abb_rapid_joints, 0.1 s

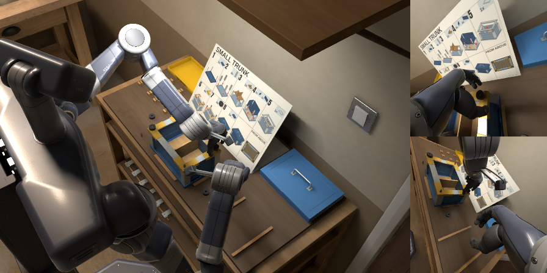R joints 52 38 -56 123 50 -99 -3, 412 -149 218, 0 0 -100, 77 63 0, 34, tips 15 22 124, 23 71 126, 7 72 125, -10 40 66, -21 39 59. L joints 8 100 -121 91 63 -73 119, 517 47 138, 0 0 -100, -91 -42 0, 53, tips 16 -13 124, 24 -80 125, 6 -80 125, -10 -40 66, -21 -39 60. Torso joints 652. Base. Camera -33 -646 1222, 38 53 -76, 81 -59 0
T_ROB_R: MoveAbsJ [51.6,38.3,-55.6,122.9,49.8,-98.8,-2.9], vmax, fine, tool0;
T_ROB_R: g_MoveTo 33.9;
T_ROB_R: Set_thumb [14.9,22.4,124.1];
T_ROB_R: Set_index [23.5,70.8,125.7];
T_ROB_R: Set_middle [6.8,71.6,125.4];
T_ROB_R: Set_ring [-9.9,40.2,65.8];
T_ROB_R: Set_little [-21.1,39.3,59.3];
T_ROB_L: MoveAbsJ [7.9,99.6,-121.1,91.1,62.6,-72.8,118.6], vmax, fine, tool0;
T_ROB_L: g_MoveTo 52.6;
T_ROB_L: Set_thumb [15.5,-12.6,124.5];
T_ROB_L: Set_index [24.2,-80.1,125.0];
T_ROB_L: Set_middle [6.0,-80.3,125.1];
T_ROB_L: Set_ring [-9.8,-39.9,65.9];
T_ROB_L: Set_little [-21.4,-38.7,59.7];
Set_torso [652.3];
Set_base [0.0,0.0,0.0];

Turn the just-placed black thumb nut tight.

T_ROB_R: MoveAbsJ [51.5,38.3,-55.6,122.8,49.8,-98.8,-2.8], vmax, fine, tool0;
T_ROB_R: g_MoveTo 34.2;
T_ROB_R: Set_thumb [15.0,22.0,124.9];
T_ROB_R: Set_ring [-10.0,40.2,65.3];
T_ROB_R: Set_little [-21.7,39.3,58.6];
T_ROB_L: MoveAbsJ [9.8,99.8,-121.1,90.5,62.3,-71.5,116.7], vmax, fine, tool0;
T_ROB_L: g_MoveTo 52.5;
T_ROB_L: Set_thumb [15.4,-13.0,124.4];
T_ROB_L: Set_index [24.2,-80.2,125.0];
T_ROB_L: Set_middle [6.0,-80.3,125.0];
T_ROB_L: Set_ring [-9.9,-40.0,65.7];
T_ROB_L: Set_little [-21.2,-38.6,59.8];
Set_base [0.0,0.1,0.0];
